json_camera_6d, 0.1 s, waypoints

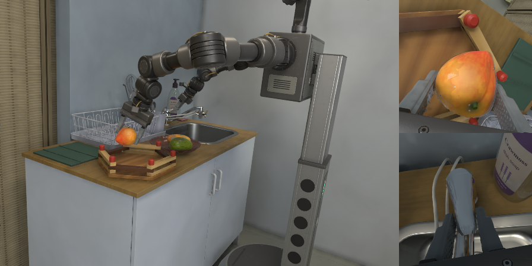R -146 -158 2034, -62 68 40, 38 -18 91, 28. L -271 10 1207, -43 85 32, -86 -49 14, 72. Base. Camera 1311, 9 -97 -24
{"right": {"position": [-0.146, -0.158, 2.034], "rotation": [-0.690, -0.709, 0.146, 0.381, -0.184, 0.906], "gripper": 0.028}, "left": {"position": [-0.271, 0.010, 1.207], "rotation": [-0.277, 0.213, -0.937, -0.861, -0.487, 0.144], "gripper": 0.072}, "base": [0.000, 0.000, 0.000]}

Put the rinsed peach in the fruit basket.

{"right": {"position": [-0.144, -0.152, 2.032], "rotation": [-0.699, -0.700, 0.145, 0.376, -0.187, 0.908], "gripper": 0.000}, "left": {"position": [-0.275, 0.024, 1.202], "rotation": [-0.277, 0.205, -0.939, -0.858, -0.492, 0.146], "gripper": 0.069}, "base": [0.000, 0.000, 0.001]}
